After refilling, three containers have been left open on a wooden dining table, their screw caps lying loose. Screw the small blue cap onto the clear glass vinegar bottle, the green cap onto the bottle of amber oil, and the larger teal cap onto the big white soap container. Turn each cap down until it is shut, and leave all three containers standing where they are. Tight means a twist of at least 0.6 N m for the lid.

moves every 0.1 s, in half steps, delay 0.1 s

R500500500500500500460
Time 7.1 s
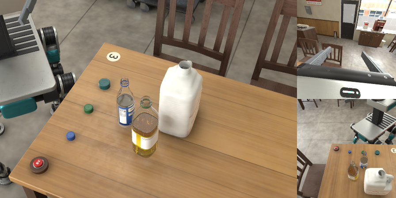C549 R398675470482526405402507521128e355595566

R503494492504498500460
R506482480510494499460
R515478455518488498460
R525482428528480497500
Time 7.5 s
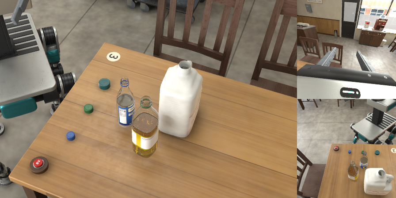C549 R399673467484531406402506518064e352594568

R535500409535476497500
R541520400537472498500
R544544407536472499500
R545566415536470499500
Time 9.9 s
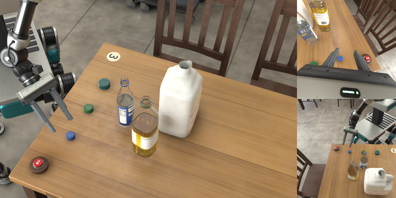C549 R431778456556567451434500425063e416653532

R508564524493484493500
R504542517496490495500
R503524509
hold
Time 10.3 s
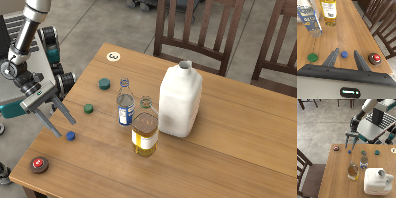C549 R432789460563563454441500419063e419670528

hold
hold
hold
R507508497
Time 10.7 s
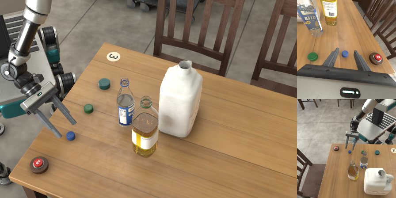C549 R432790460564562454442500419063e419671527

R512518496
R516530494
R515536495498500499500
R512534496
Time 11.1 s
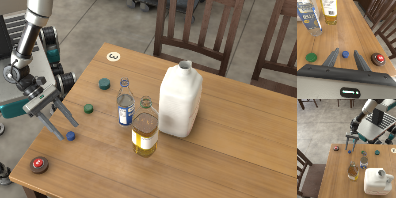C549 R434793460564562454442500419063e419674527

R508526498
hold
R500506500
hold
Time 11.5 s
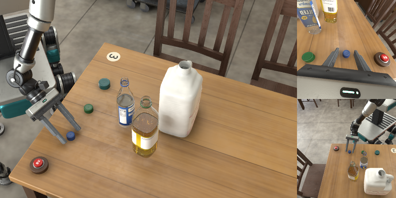C549 R435798459564562454442500419063e419678527

R500502500500500500460
R500500500500500500460
R500500500500500500460
R500500500500500500469
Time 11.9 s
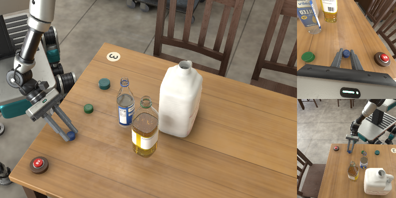C549 R435798459564562454442500419031e419679527

hold
hold
R504478500
R512454503e501450510
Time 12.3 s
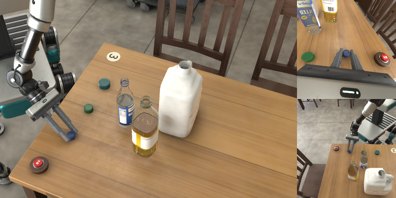C549 R435798459564562454442500419031e419679527

R534422510
R553404518
R569392523
R575388524502496501500
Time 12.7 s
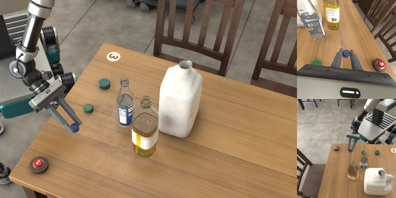C549 R443782462564562454442500419031e420663533

R575390527500484500500
R577390528500470500500
R575392532501460498500
R575390532501454498500
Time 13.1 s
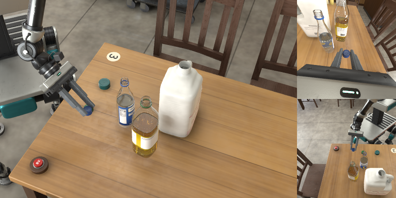C549 R456763467570562463454500411031e417645540

R572392532500452500500
R572392532500452500500
R572392532500454500500
R575394534500454500500
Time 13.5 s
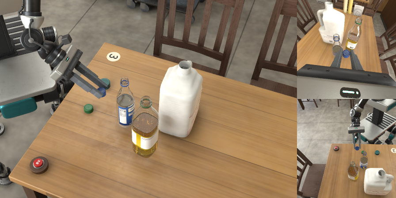C549 R468746472576562482477500403031e411636541

R580402538500452500500
R582420539500454500500
R565468532500460500500
R544514524501468498500
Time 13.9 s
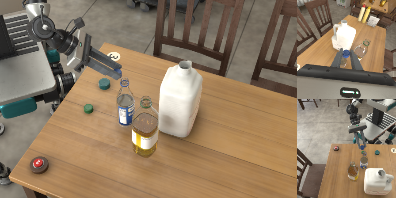C549 R483730479578562505507500400031e407630540

R520536513501480498500
R508532505
R503516502
R502508501
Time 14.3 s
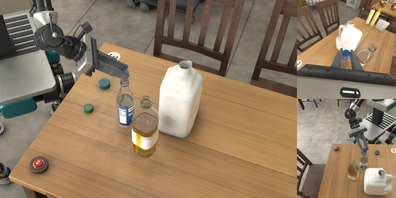C549 R485735480578562513516500401031e409636536

hold
hold
hold
R497512501
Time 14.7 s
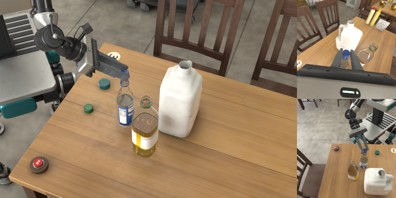C549 R485736480578562512516500401031e409636536

R497520501499500502500
R497524501
R500516500
R500512500e509512501
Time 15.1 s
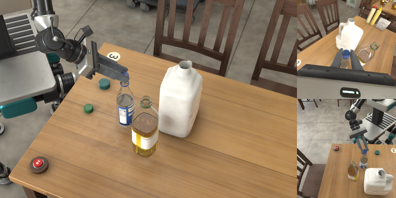C549 R485739480577562512516500401031e410637536

R500510500
R500512500
R500512500
hold
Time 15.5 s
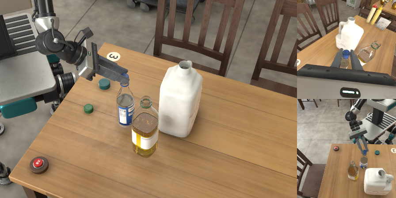C549 R485740480577562512516500401031e411639536

hold
hold
R500506500
R500510500
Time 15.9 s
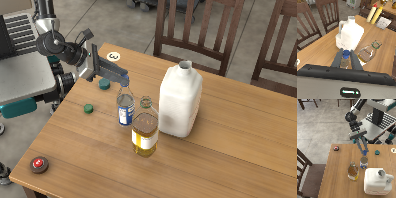C549 R485741480577562512516500401031e411640536

R500512500502500501500
R500508500502502501500
R498506499502516501500
R499506497499532502500
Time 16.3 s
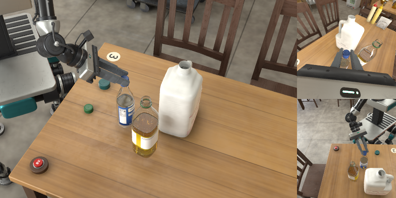C549 R485743480577562512515500401031e412641535

R499506497499544502500
R499506497501548503500
R498506496501548503500
R497506498501548503500
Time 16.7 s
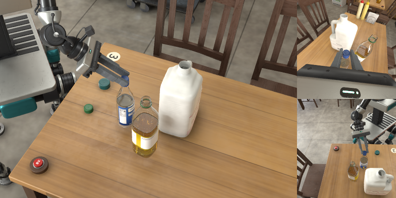C549 R485743480578562493491500400031e412636542

R497506498499550502500
R497506498501550503500
R497506498501550503500
R495506497502550501500
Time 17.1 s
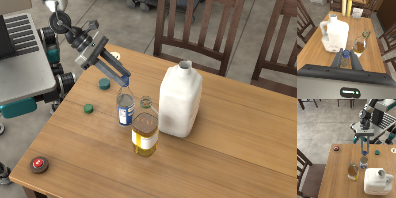C549 R485743479573562471463500407031e413632552

R494506498502550501500
R494506498501550503500
R496506500501550503500
R496506500501550503500
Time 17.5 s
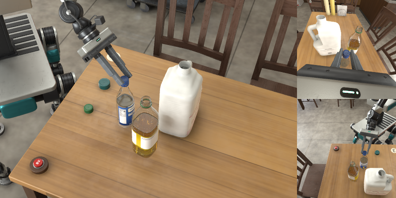C549 R485743478561562451438500422031e416633565

R494506498501550503500
R494506498501550503500
R494506498502550501500
R494506498502550501500
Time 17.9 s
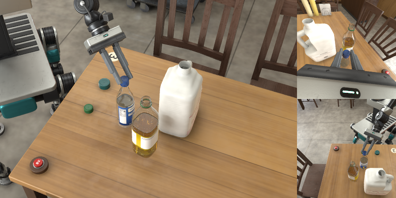C549 R484743478542562434416500446031e421642584

R493506500499550502500
R494506501499550502500
R494506501499548502500
R494506501502548501500
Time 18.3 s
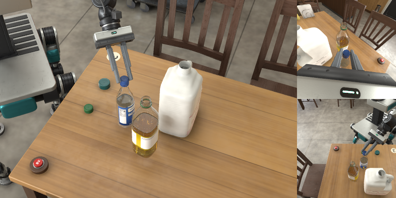C549 R484743478524562425405500469031e424651592

R494506501502548501500
R494506501502550501500
R493506503502550501500
R493506503502550501500
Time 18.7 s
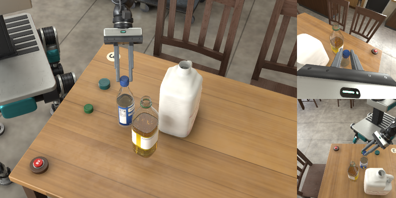C549 R483743478499562422400500501031e428665593

R494506501502548501500e521562445
R494506501502550501500
R494506501502550501500
R493506503500546500500
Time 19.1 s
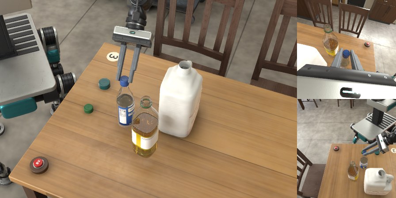C549 R483743478479562424404500527031e431673586

R493506503502532501500
hold
hold
hold
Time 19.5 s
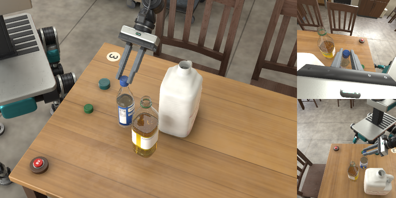C549 R482743478466562429410500543031e432680572

R497506501502502501500
hold
hold
R497506501502500501514
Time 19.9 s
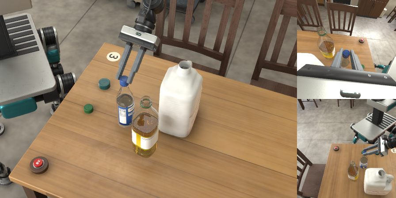C549 R482743478466562429410500543031e432681572

hold
hold
hold
R500498500500498500500
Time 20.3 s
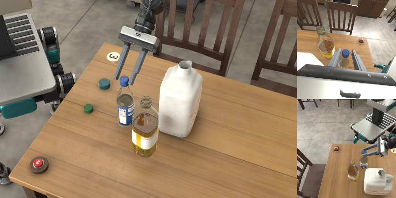C549 R482744478466562429410499543045e432681572

R503498499500486500500
R503496499498470499500
R504494500498458499500
R502496501500454500500e484448592
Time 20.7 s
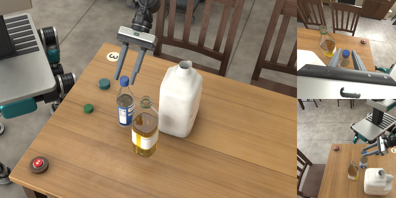C549 R482743478474562426406500534045e432678577

R503498502500454500500
R504500500500454500500
R504500500500454500500
R503500499500454500500
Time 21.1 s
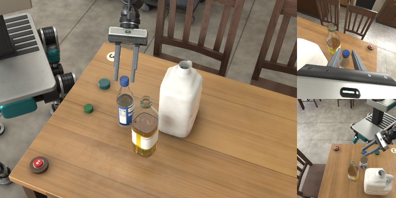C549 R483743478495562422400500506045e429669591

R502500501500452500500
R503500502500452500500
R504500500500454500500
R504500500500454500500
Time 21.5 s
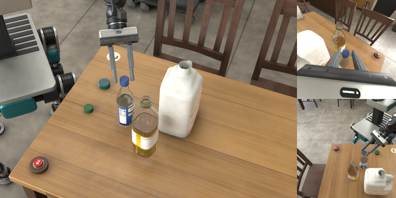C549 R483743478517562423403500478045e426658595

R503500502500454500500
R502500501500454500500
R503500502501454498500
R503500502501454498500
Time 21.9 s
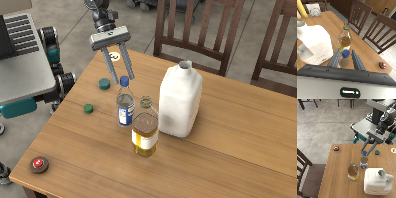C549 R484743478537562431412499452045e423647589

R503498502502452501500
R505500503502452501500e472444403
R503500502502452501500
R502500504501454498500
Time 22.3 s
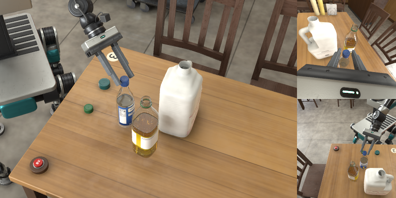C549 R485743478555562444429499429045e419637576

R502498504501454498500
R502500504503454499500
R501500503502452501500
R500500500502452501500
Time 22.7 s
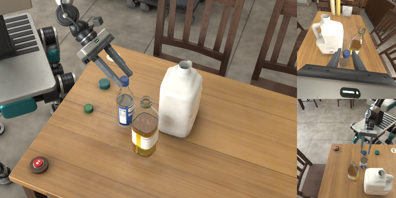C549 R485743479570562464455500411045e413631557

R501500503500452500500
R502500501500454500500
R501500503500454500500
R501500503502454501500
